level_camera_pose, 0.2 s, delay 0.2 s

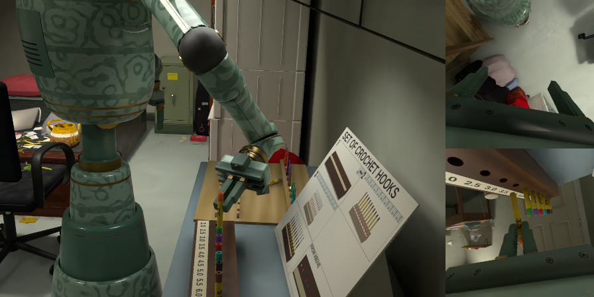R 10 435 958, -46 43 -78, 87 2 -50, 10. L -247 482 1761, 0 100 0, -62 0 78, 110. Base. Camera 566, 1 31 95, 100 -2 0
R503609489454543422587502450010 L438621690500600500438500578110 B500500500

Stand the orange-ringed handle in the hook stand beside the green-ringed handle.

R502611485455542421587501451000
